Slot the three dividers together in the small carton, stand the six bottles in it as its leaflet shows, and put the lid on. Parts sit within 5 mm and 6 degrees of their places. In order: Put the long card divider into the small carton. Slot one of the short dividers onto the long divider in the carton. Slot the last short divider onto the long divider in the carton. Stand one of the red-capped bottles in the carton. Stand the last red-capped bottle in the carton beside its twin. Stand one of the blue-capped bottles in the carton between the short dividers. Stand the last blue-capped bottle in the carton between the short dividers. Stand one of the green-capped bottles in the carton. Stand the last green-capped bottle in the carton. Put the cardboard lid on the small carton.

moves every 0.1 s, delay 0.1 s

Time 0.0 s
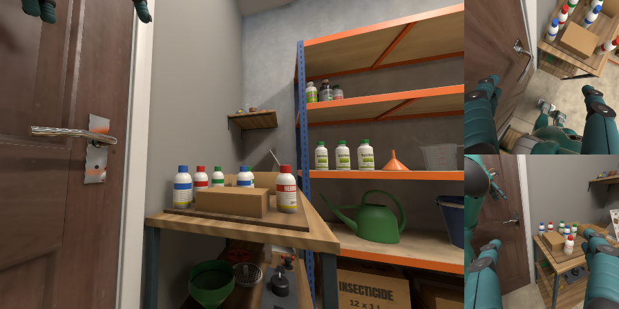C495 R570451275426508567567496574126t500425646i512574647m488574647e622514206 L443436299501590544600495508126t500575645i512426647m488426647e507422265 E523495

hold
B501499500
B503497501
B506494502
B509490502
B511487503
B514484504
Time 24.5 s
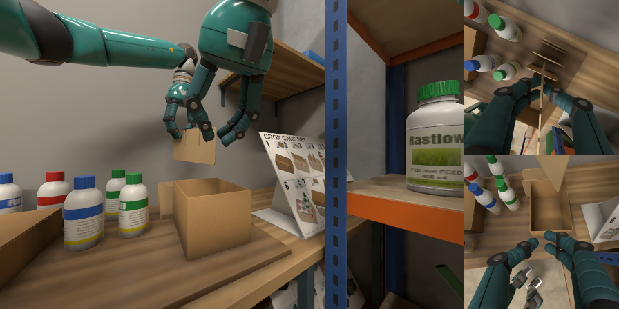C500 R494495312473582551588500547008t500487645i512512647m488512647e581468278 L460487372491600503564504577000t500509645i512493647m488494646e415452319 E523500

L528513484499519500500
L526514485499518500500
L523515486499516500500
L518512489500513500500
L513508492500509499500
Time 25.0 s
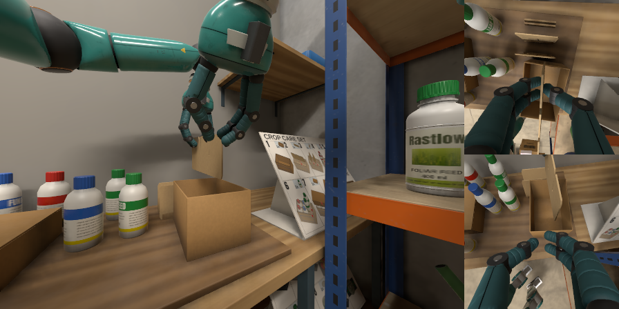C500 R494495312473582551588500547008t500487645i512512647m488512647e581468278 L473495364491600504585505552000t500509645i512493647m488494646e418454321 E523500

L507504496499505499500
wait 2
L500500500
hold
L500501500
L499503500499500499500
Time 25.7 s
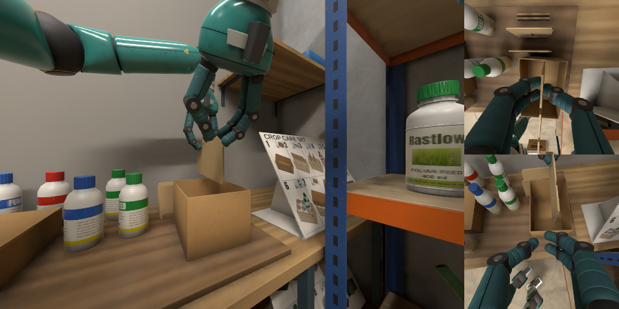C500 R494495312473582551588500547008t500487645i512512647m488512647e581468278 L476496362493600504588505547000t500509645i512493647m488494646e419455321 E523500

L498506501498501499500
L498509501498501499500
L499512501498500499500
L499515501
L500518500
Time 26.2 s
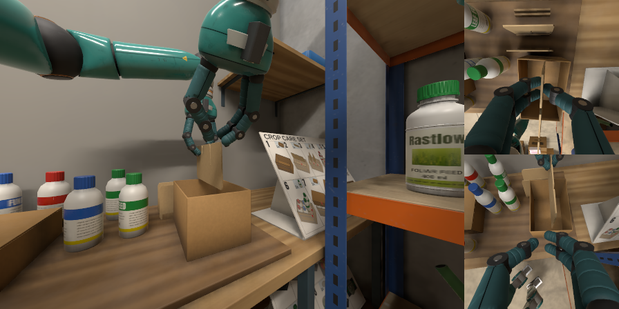C500 R494495312473582551588500547008t500487645i512512647m488512647e581468278 L476501363494600501589505546000t500509645i512493647m488494646e418457322 E523500

L500521500
R499501503 L500526500
R499503508 L500531500
R497507515 L500534500e497510501
R496511523 L500534500
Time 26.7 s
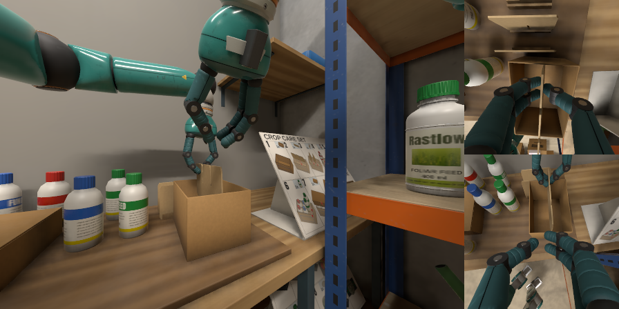C500 R494496315473582551588500547008t500487645i512512647m488512647e581468279 L476515362494600501589505546000t500509645i512493647m488494646e416462322 E523500

R495516528 L499530500
R495521531 L499524500
R495525530 L500516500
R496528526e493514502 L500509500
R497528521e494512502 L500504500
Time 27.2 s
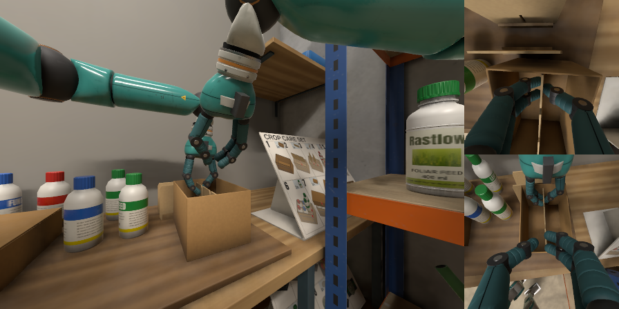C500 R491507329473582550588500547008t500487645i512512647m488512647e577475280 L476528362494600501589505546000t500509645i512493647m488494646e416467323 E523500

R497524517
R498520513500501500500
R498512510
R499507506
hold
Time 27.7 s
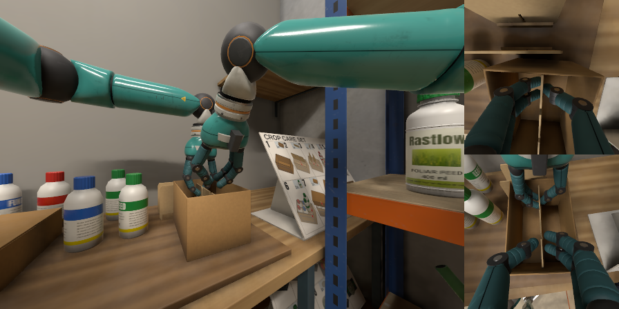C500 R489517337474582550589500546008t500487645i512512647m488512647e574481281 L476528362494600501589505546000t500509645i512493647m488494646e415467323 E523500

hold
hold
R500502500
R500506500
R500511500500499500500
R500515500
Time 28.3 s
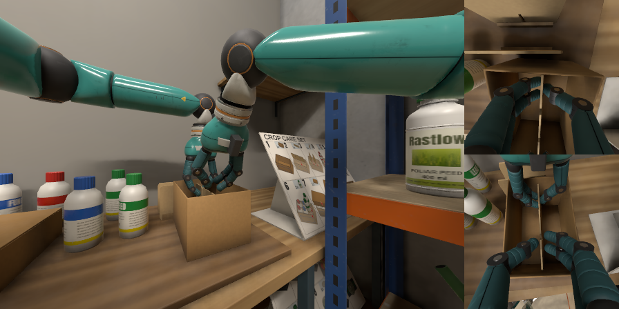C500 R489519337473582551589500546008t500487645i512512647m488512647e574482281 L475528362494600501589505546000t500509645i512493647m488494646e415467323 E523500

R500517500
R500516500
R500512500
R500508500
hold
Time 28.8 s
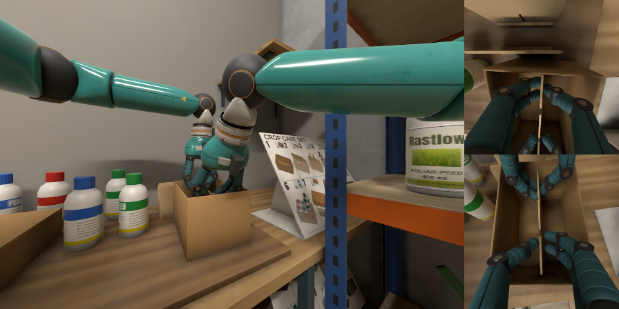C500 R489527337473582551588500547008t500487645i512512647m488512647e574487281 L476528362494600501589505546000t500509645i512493647m488494646e415467323 E523500

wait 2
Lt500496499i500503499m500503499
L500500500t500499500i500501500m500501500
L500499500t500502500i500498500m500498500
L500498500t500503500i500497500m500497500
L500496500t500504500i500496500m500496500
L500492500t500506500i500493500m500493500
L500484500t500504500
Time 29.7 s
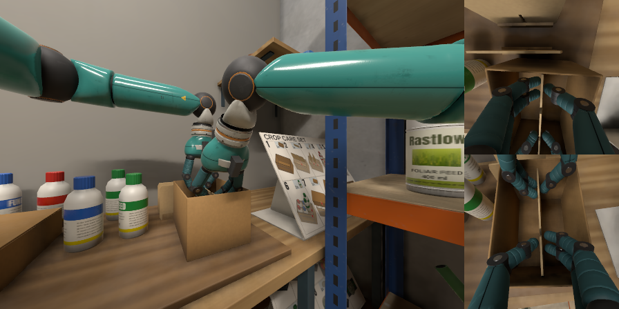C500 R489527337473582550588500547008t500487645i512512647m488512647e574487280 L476527362494600501589505546004t500512645i512491647m488491647e416467323 E523500

L500477501
L499474502500502500500
L498475503501505499500
L497481505502510499500
L496487507503513499500
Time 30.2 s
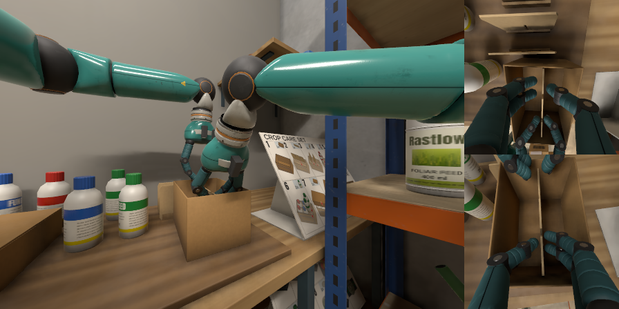C500 R489527337473582551588500547008t500487645i512512647m488512647e574487281 L475516363495600502590504543014t500516645i512485647m488485647e416463322 E523500

L495493508504516498500
L494495509504517498500
L493497509504518498500
L494497510505518498500
L494497510505518498500
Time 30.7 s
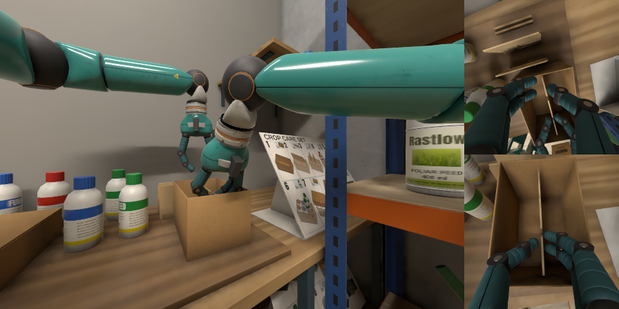C500 R489527337473582550588500547008t500487645i512512647m488512647e574487280 L472511368499600509599499515014t500516645i512485647m488485647e412462320 E523500

L494497510505518498500
L493497510504518498500e491496495
L494497510504518498500
L494498510505517497500
L494500510505518497500
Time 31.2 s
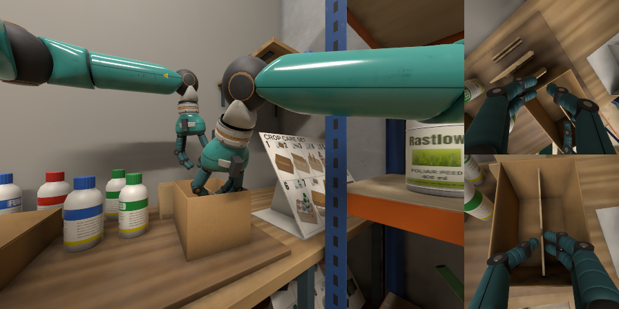C500 R489527337473582550588500547008t500487645i512512647m488512647e574487280 L469510373507598516598496481014t500516645i512485647m488485647e407461318 E523500

L493501510505518498500
L493502510505518498500
L494502510504518498500
L494502511504517498500
L494503511505517498500
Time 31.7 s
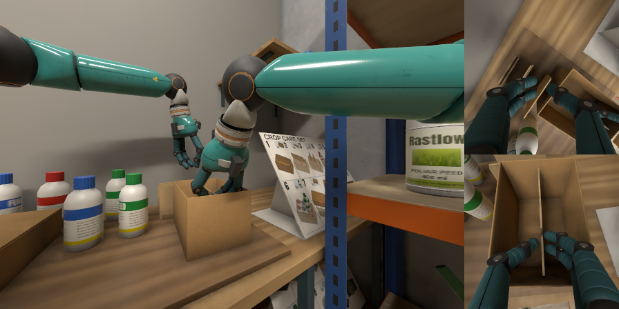C500 R489527337473582550588500547008t500487645i512512647m488512647e574487280 L466510379517596520586495449014t500516645i512485647m488485647e403463316 E523500

L493503510505518498500
L493502510505518498500
L493502510504518498500
L494503510504516498500
L496503509504514498500
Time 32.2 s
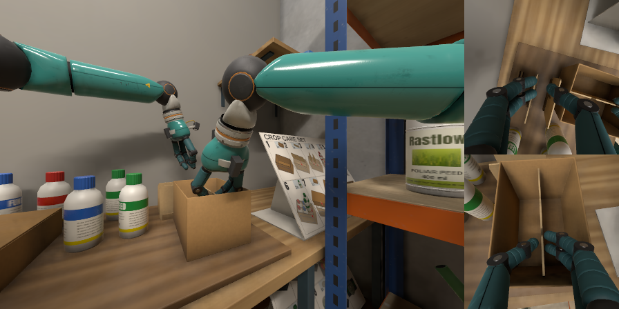C500 R489527337473582550588500547008t500487645i512512647m488512647e574487280 L463511384527594520565498424014t500516645i512485647m488485647e400465315 E523500

L497502506503511499500
L497501503502507500500
hold
hold
hold
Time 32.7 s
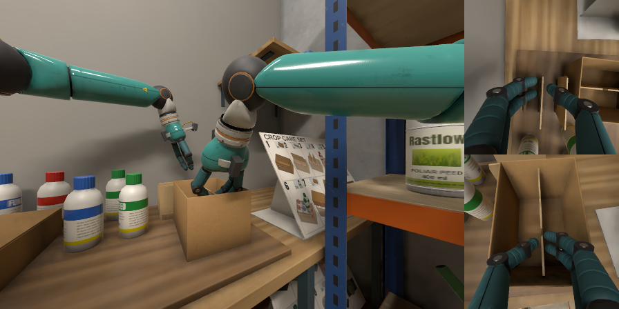C500 R489527337473582550588500547008t500487645i512512647m488512647e574487280 L461512387532593519551500414014t500516645i512485647m488485647e400467315 E523500

L500502500
L501505500
L501512499
L500518499
L499523499
L500524499
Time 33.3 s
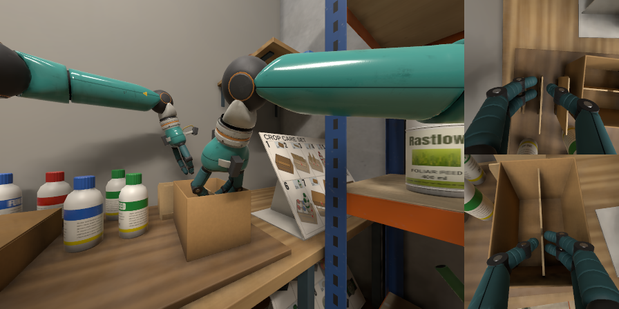C500 R489527337473582550588500547008t500487645i512512647m488512647e574487281 L461517386532593519551500414014t500516645i512485647m488485647e400468315 E523500

L500523499
L500519500
L500513500
L500508500
Le500499500
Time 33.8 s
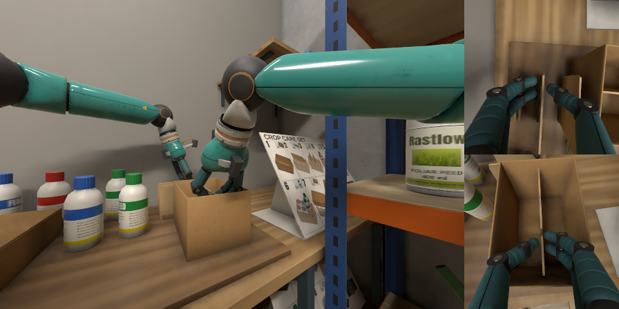C500 R489527337473582550588500547008t500487645i512512647m488512647e574487280 L461527386532593519551500414014t500516645i512485647m488485647e399472315 E523500

hold
hold
hold
Lt500496500i500505500m500504500
Li500506500m500505500
Lt500496500i500506500m500505500
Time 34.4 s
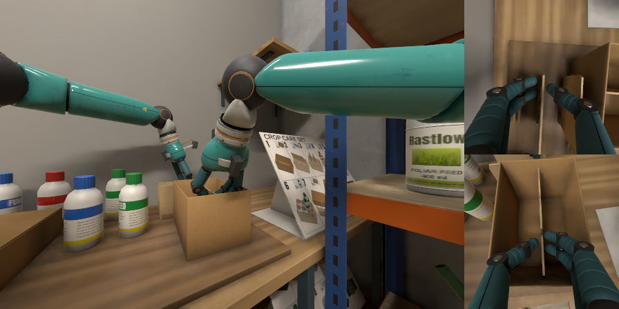C500 R489527337473582550588500547008t500487645i512512647m488512647e574487281 L461528386532593519551500414013t500516645i512485647m488485647e399472315 E523500

Lt500496501i500506500m500506500
Lt500496501i500506500m500505500
Lt500495500m500506500
Lt500498499i500502499m500501499
L500496500t500495497i500504498m500503498
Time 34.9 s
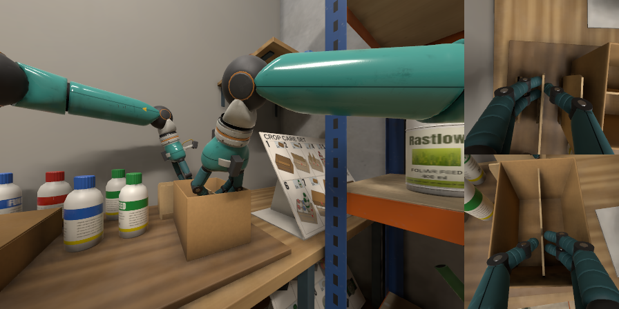C500 R489527337473582550588500547008t500487645i512512647m488512647e574487281 L461528386532593519551500414000t500510646i512493648m488493647e399472315 E523500

L500491500t500492496i500506497m500505497
L500480500t500491495i500507496m500507497
L500469500t500491496
L500458500500501500500i500507497
L501452499
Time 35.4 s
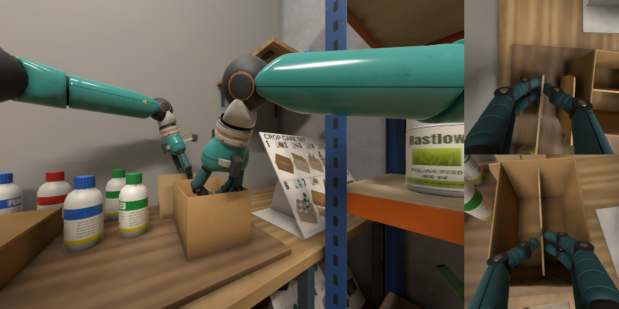C500 R489527337473582550588500547008t500487645i512512647m488512647e574487281 L461520386532593519551500414000t500509645i512494646m488493646e399469315 E523500

L505454495501501501500
L511460490501501501500e503482499
L520472481501501501500e502486498
L527483472
L533493465500501501500
